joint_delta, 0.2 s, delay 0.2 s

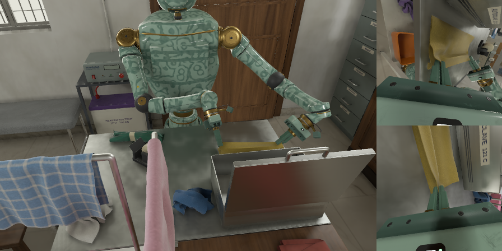R joints 54 -8 -84 88 31 -100 22, 458 163 30, 68 22 -70, 71 4 71, 2. L joints 26 47 2 69 132 -119 29, 466 422 31, 14 -73 -67, -5 -68 73, 2. Torso joints 291. Base. Camera 1322 26 769, -81 0 -59, 2 100 -3

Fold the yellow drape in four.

R499498497497494499503514 L494497507498499506493512 B500500500
